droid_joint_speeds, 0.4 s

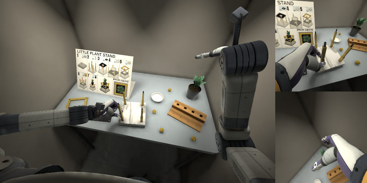R joints 44 13 -18 125 -8 -110 94, 598 -200 1232, 74 34 -57, 42 -91 0, 96, tips 15 -12 123, 21 106 124, 4 106 125, -13 107 122, -28 104 102. L joints 33 73 -70 130 15 -31 105, 429 170 935, 7 -63 -77, -99 -10 0, 2, tips 15 -34 124, 16 -58 125, 7 -44 66, -10 -41 59, -20 -38 57. Torso joints 771. Base. Camera 127 15 1481, 65 13 -75, 19 -98 0

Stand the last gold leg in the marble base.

[0.01, 0.00, 0.00, 0.00, 0.00, 0.00, 0.00, 0.00, 0.000, 0.000, 0.000, 0.000, 0.000, 0.000, 0.000, 0.000, 0.000, 0.000, 0.000, 0.000, 0.000, 0.000, 0.000, 0.11, 0.00, -0.12, 0.02, -0.03, -0.09, 0.11, 1.00, 0.000, 0.000, 0.000, 0.000, 0.000, 0.000, 0.000, 0.000, 0.000, 0.000, 0.000, 0.000, 0.000, 0.000, 0.000, -0.002, 0.000, 0.000, 0.000]
